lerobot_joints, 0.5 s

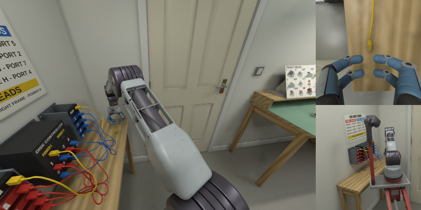R joints 6 60 61 4 68 -66, 966 -58 869, -15 9 -98, 53 85 -1, 20, tips 18 -18 131, 18 18 131, -18 18 131, -18 -18 130. Torso joints 419. Base. Camera 277 132 1414, 65 -56 -51, -65 -76 0
{"j1.pos": 6.3, "j2.pos": 59.9, "j3.pos": 61.1, "j4.pos": 4.3, "j5.pos": 68.1, "j6.pos": -66.4, "grip.pos": 16, "thumb_x.pos": 18.5, "thumb_y.pos": -18.2, "thumb_z.pos": 130.9, "index_x.pos": 18.4, "index_y.pos": 18.1, "index_z.pos": 130.5, "middle_x.pos": -18.4, "middle_y.pos": 18.2, "middle_z.pos": 130.6, "ring_x.pos": -18.4, "ring_y.pos": -17.8, "ring_z.pos": 130.4, "t1.pos": 418.9, "forward.pos": 0.0, "left.pos": 0.0, "turn_left.pos": 0.0}

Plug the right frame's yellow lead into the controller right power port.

{"j1.pos": 6.1, "j2.pos": 60.9, "j3.pos": 60.5, "j4.pos": 4.7, "j5.pos": 67.6, "j6.pos": -65.2, "grip.pos": 16, "thumb_x.pos": 18.5, "thumb_y.pos": -17.4, "thumb_z.pos": 130.6, "index_x.pos": 18.4, "index_y.pos": 17.9, "index_z.pos": 130.5, "middle_x.pos": -18.4, "middle_y.pos": 18.3, "middle_z.pos": 130.5, "ring_x.pos": -18.4, "ring_y.pos": -18.5, "ring_z.pos": 130.9, "t1.pos": 419.0, "forward.pos": 0.1, "left.pos": 0.1, "turn_left.pos": 0.0}
